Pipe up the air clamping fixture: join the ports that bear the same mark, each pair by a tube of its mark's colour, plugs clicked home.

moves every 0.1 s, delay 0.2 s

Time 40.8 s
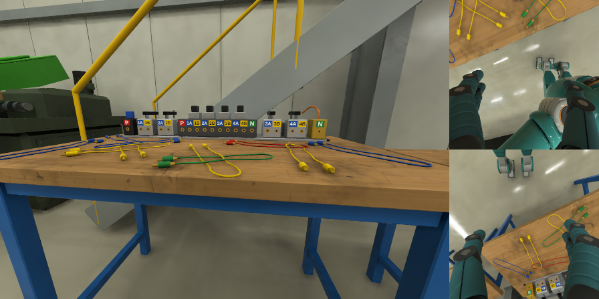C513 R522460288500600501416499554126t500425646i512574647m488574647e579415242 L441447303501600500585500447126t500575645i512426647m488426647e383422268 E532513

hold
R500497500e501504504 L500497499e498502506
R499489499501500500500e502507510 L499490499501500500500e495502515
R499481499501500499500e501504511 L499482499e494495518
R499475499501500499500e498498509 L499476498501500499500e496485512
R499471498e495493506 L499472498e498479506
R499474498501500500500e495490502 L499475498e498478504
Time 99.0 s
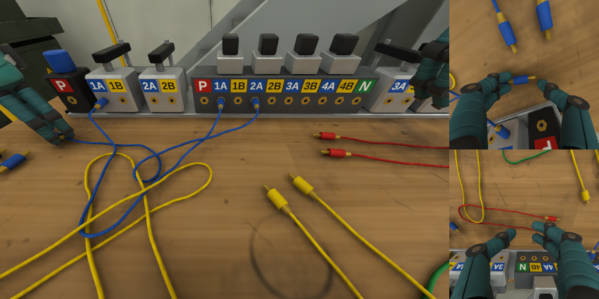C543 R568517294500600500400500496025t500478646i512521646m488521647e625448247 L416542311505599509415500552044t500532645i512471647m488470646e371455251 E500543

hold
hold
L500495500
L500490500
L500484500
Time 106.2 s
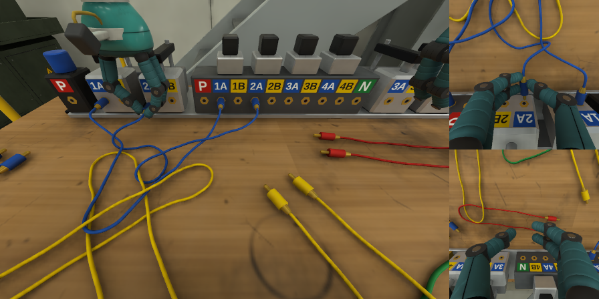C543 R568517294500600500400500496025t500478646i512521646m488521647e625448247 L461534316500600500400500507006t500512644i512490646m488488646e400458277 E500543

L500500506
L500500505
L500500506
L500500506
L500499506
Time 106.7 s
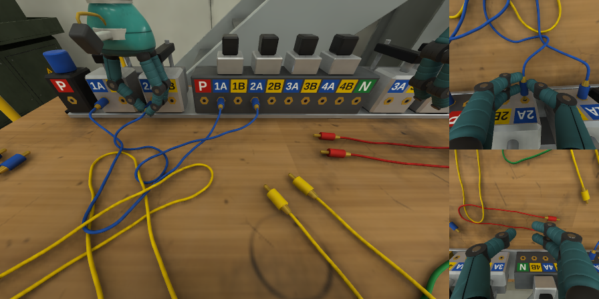C543 R568517294500600500400500496025t500478646i512521646m488521647e625448247 L461534319500600500401500512006t500512644i512490646m488488646e401459278 E500543

L500499508
L500499509
L500499509
L500499511
L500499512
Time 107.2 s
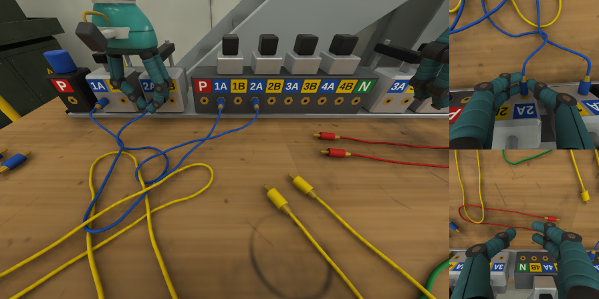C543 R568517294500600500400500496025t500478646i512521646m488521647e625448247 L461534321499600499401500512006t500512644i512490646m488488646e402459279 E500543

L500498514
L500498516
L500498514
L500501502500500500500
L500501501501500500500
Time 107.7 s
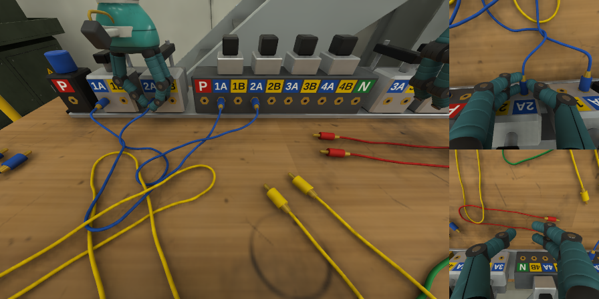C543 R568517294500600500400500496025t500478646i512521646m488521647e625448247 L461534323499600498401500512006t500512644i512489646m488488646e404460280 E500543

Lt500478488i500518491m500518491
Lt500482491i500515493m500515493
Lt500486493i500512495m500512495
Lt500490496i500509497m500509497
L500501501t500493498i500506498m500506498
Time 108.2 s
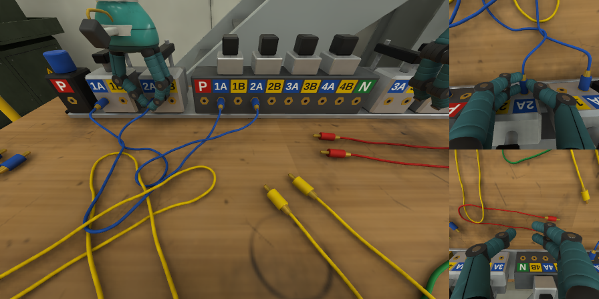C543 R568517294500600500400500496025t500478646i512521646m488521647e625448247 L461534323499600498401499512005t500512644i512490646m488488646e404459280 E500543

L500501500501500499500t500497499i500502499m500503499
L500501499i500503499
L500501498
hold
hold
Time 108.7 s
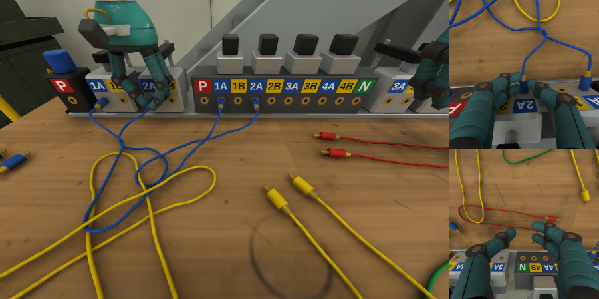C543 R568517294500600500400500496025t500478646i512521646m488521647e625448247 L461534323500600499401500512008t500513645i512489646m488488646e403459279 E500543

R496500500500495500500 L500501501
R490500499500488500500 L500501503t500497499i500502499m500503499
R484500499500481500500 Lt500499500i500501500m500501500
R480500499500476500500 Lt500501500i500499500m500499500
R478500499500474500500 L499497499t500502500i500498500m500498500
R477499499500473500500 L499492496t500500499i500500499m500500499
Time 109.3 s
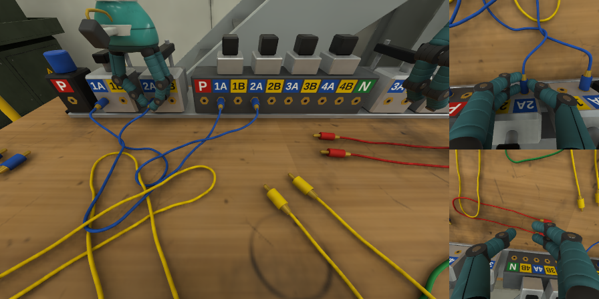C543 R564517293500600500402500479025t500478646i512521646m488521647e623449250 L461534323500600499401500512008t500513645i512489646m488488646e403459279 E500543

R477499499500472501500 L500484493t500501500i500499500m500499500
R478500499500472501500 L500478489t500506500i500492500m500494500
R478501498500473500500e486501515 L500471481t500506501
R477500498500473500500 L502468471500498501500t500505501
R477500499500472500500 L509476462500492501500m500497501
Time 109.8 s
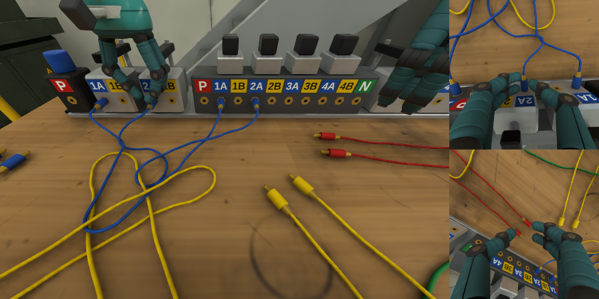C543 R552517293500600500426500433025t500478646i512521646m488521647e617451258 L461527320500600499401500512013t500516645i512486646m488485646e401456278 E500543

R478501499500473500500 L519488458500484500500e498488498
R479500499500474501500 L527496461500476500500t500501500
R481499499500477501500 L529500467500470500500
R485500499500483500500 L524501476500474500500
R490500499500488500500 L515501485500482500500
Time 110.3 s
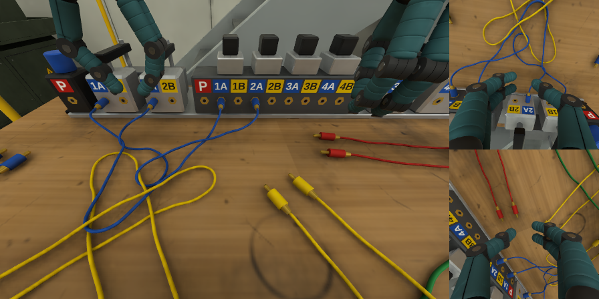C543 R539517292500600500469500405025t500478646i512521646m488521647e609453266 L469517300500600500401500490024t500521645i512480646m488480647e398448276 E500543

R496500500500494500500 L507501493499491500500
R499500500
L501500500
hold
hold
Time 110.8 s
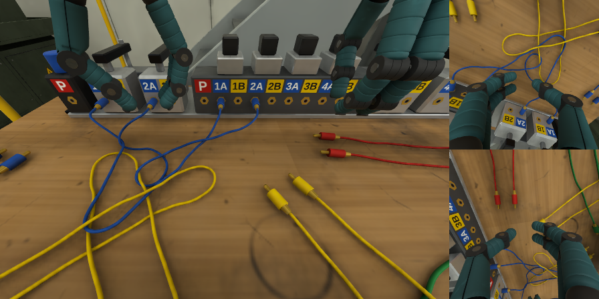C543 R535517292500600500488500401025t500478646i512521646m488521647e605454269 L476517293500600500408500462025t500521645i512480646m488480647e403448278 E500543

B500495500
B501487500
B503479500
B504474500
B504472500
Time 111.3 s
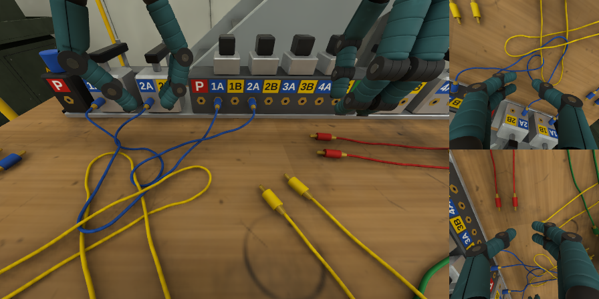C543 R535517292501600500487500401025t500478646i512521646m488521647e605454269 L476518293500600500407500462025t500521645i512480646m488480647e403448279 E500543

B503473500
B502478500
B502485500
B501493500
hold
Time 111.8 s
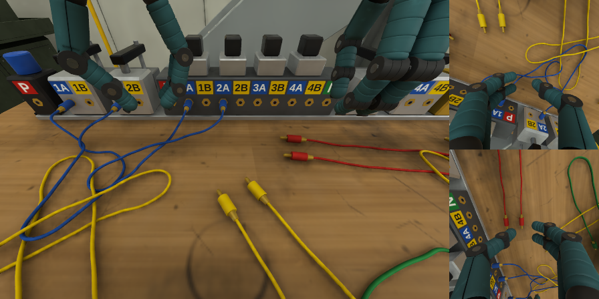C543 R535517292500600500487500401025t500478646i512521646m488521647e604454269 L476517293500600500407499462025t500521645i512480646m488480647e402448278 E500543

hold
hold
hold
hold
R496519515500503500500 L501500501500485500500
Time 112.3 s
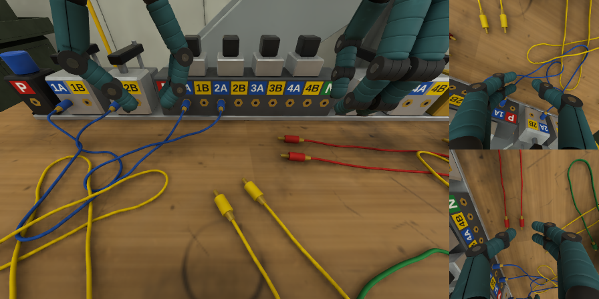C543 R535517292500600500487500401025t500478646i512521646m488521647e606454269 L476517293500600500407500462025t500521645i512480646m488480647e403448279 E500543

R492536529500505500500 L501500501501471500500
R492540532500504500500 L501500501501469500500
R494534528 L502499501500474500500
R497520516 L501499500500485500500
L500500500500495500500
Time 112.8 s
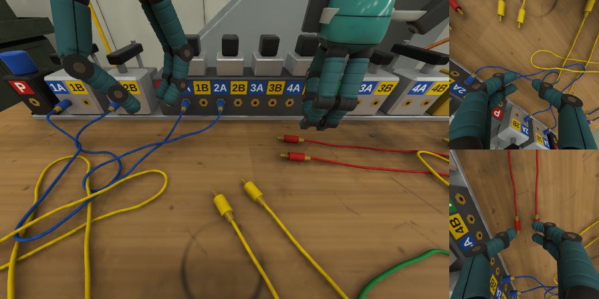C543 R532533304501600500482500402025t500478646i512521646m488521647e599463274 L477517293500600500431500428025t500521645i512480646m488480647e404448279 E500543

L500500500
hold
R500501500500500501500
R500505500
R500509500500499500500
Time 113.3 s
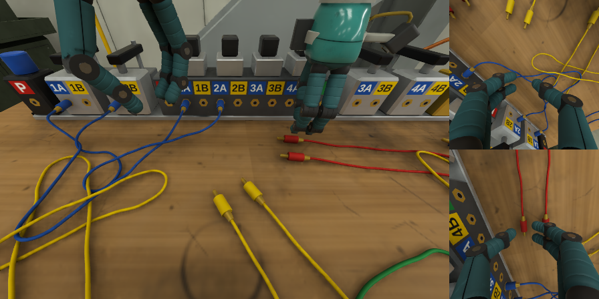C543 R532535306500600500482500402025t500478646i512521646m488521647e598465274 L477517293500600500434500425025t500521645i512480646m488480647e404448279 E500543

R500512500500498500500
R500514500
R500514500
R500513500t500505500i500496500m500496500
R500511500t500506500i500495500m500495500
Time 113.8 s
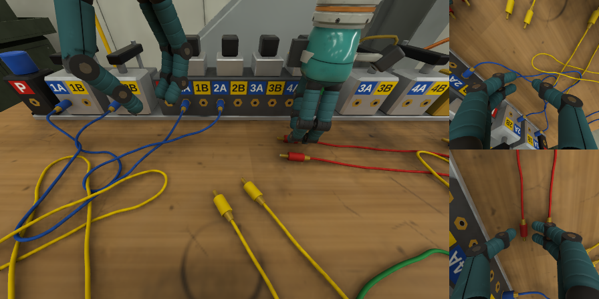C543 R532541306500600500484500401025t500478646i512521646m488521647e598468274 L477517293500600500434500425025t500521645i512480646m488480647e404448279 E500543

R500509500t500506500m500495500
R500505500t500506500i500495500m500495500
Rt500505500i500495500m500495500
Rt500505500i500495500m500495500
Rt500501500i500495500m500500499
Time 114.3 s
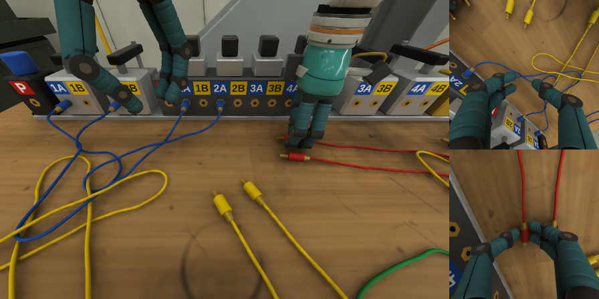C543 R532544307500600501484501401013t500485646i512515647m488515647e598470274 L477517293500600500434500425025t500521645i512480646m488480647e404448279 E500543

Rt500507497i500496498m500495498
Rt500518492i500489495m500487495
Rt500527485i500482491m500480491
Rt500529484i500480490m500478490
hold
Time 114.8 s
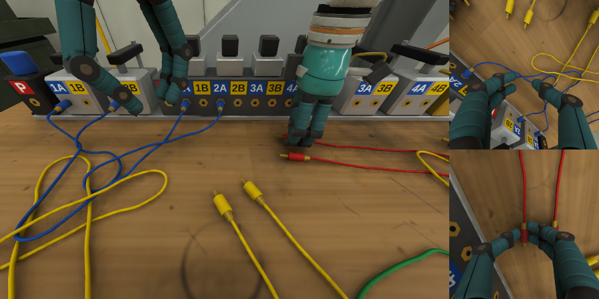C543 R532544307500600501484501401007t500487645i512511646m488512646e598470274 L477518293500600500434500425025t500521645i512480646m488480647e404448279 E500543

hold
R500499498
R500493498 L502500500500499500500
R501482499 L511500500500496500500
R504472499e505481498 L523501500500492500500
R519466496500503500500e517476491 L539503501500488500500
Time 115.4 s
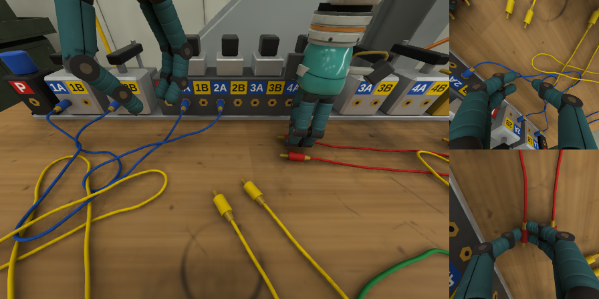C543 R532542306500600500484500401006t500488645i512511646m488512646e598468274 L478517293500600500435500424025t500521645i512480646m488480647e406448280 E500543

R535465491499506500500e530475480 L551504501500484500500e549501516
R550474487499509500500 L557505500500481500500
R559483486500511500500 L559504501501481500500
R562491484499513500500 L559507501501482500500
R561491484499514500500 L557510501501484500500
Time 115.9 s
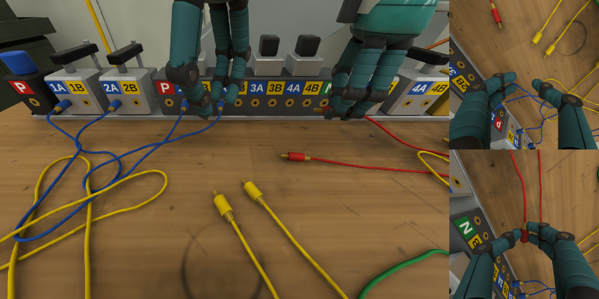C543 R546526302500600500476500403006t500488645i512511646m488512646e610458265 L499519293500600499456499410025t500521645i512480646m488480647e425449285 E500543

R557491486500513500500 L548519501500487500500
R552492487500511499500 L537528500500492499500e538516496
R539494490499509499500 L523528500501496499500
R525496494500506500500 L512520501
R512498497500503500500 L505511501
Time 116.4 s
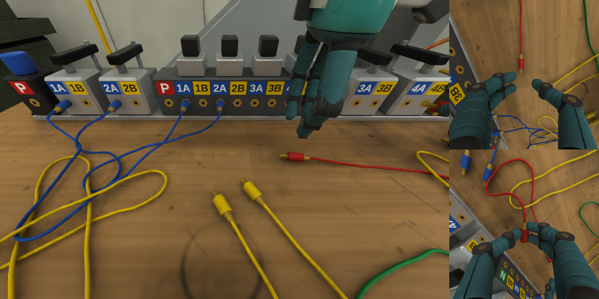C543 R578521294500600500453500412006t500488645i512511646m488512646e629450240 L527528293499600499481499402025t500521645i512480646m488480647e454456286 E500543

L501504500
R500500500
hold
L501501500
L504505501500497500500
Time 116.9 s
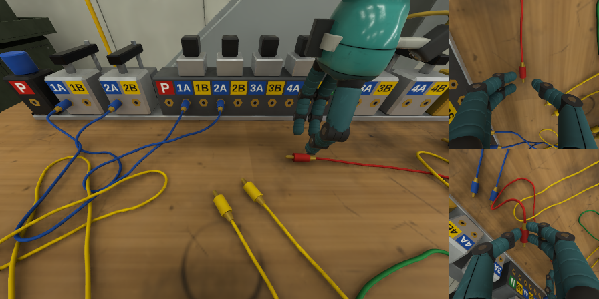C543 R585520292499600500448500414006t500488645i512511646m488512646e631447234 L530533293500600500482500402025t500521645i512480646m488480647e458459285 E500543

L507509501500494500500
L507513501500493500500
L506516501500495500500
L503516501500497500500
L501514500t500496500i500503500m500505499
